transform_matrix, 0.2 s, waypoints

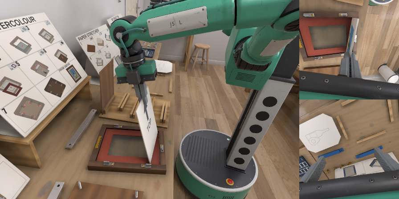R 578 8 1109, 0 0 -100, 0 100 0, 110. L 407 617 1011, -26 -3 -97, -96 -14 26, 2. Base. Camera 253 1063 1316, 24 -81 -54, -94 -33 7
right matrix: -1.000 0.000 -0.003 0.578 0.000 1.000 -0.002 0.008 0.003 -0.002 -1.000 1.109; gripper: 0.110
left matrix: 0.142 -0.955 -0.259 0.407 -0.990 -0.139 -0.030 0.617 -0.008 0.261 -0.965 1.011; gripper: 0.002
base: 0.000 0.000 0.000

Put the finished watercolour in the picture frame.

right matrix: -1.000 0.000 -0.002 0.578 0.000 1.000 -0.003 0.009 0.002 -0.003 -1.000 1.109
left matrix: 0.255 -0.932 -0.259 0.398 -0.967 -0.248 -0.060 0.620 -0.009 0.266 -0.964 1.011; gripper: 0.000
